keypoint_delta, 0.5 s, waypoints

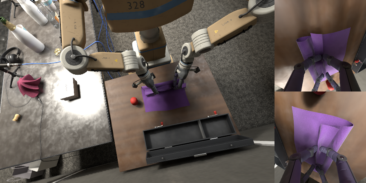R 2 770 260, 34 91 -24, -29 35 89, 3, tips 0 -14 146, 0 5 144. L 112 769 283, -22 91 -36, 9 -34 -93, 2, tips 0 15 146, 0 -4 143. Base. Camera 797, -13 94 31, 99 14 0

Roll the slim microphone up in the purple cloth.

R497500504514485468494510524t500492500i500526504 L501501505501485463496511527t500507500i500471504 B500500500
